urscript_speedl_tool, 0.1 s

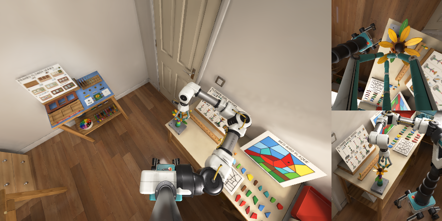R 124 846 402, 0 100 -10, 86 5 50, 15, tips 0 -17 199, 7 4 197, -15 8 199. Base. Camera 1155, 0 87 49, 100 0 0

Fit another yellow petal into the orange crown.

speedl(in_tool([0.029, 0.012, -0.002, -0.07, -0.05, -0.08]), a=5)
rq_move(255)
set_thumb([0.000, 0.000, 0.000])
set_index([0.000, 0.000, 0.000])
set_middle([0.000, 0.000, 0.000])
set_base([0.000, 0.000, 0.00])
